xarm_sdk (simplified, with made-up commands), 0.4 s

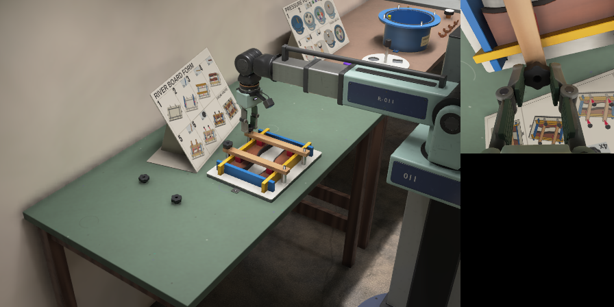R 47 -644 86, 0 0 -100, 98 -20 0, 28. Base. Camera 1364 266 994, -67 -51 -54, -59 80 -1
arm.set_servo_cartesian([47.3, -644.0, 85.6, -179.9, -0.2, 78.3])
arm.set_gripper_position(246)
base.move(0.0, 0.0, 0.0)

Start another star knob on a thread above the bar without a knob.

arm.set_servo_cartesian([47.6, -642.7, 84.5, -179.9, -0.1, 21.8])
arm.set_gripper_position(0)
base.move(0.3, 0.0, 0.0)
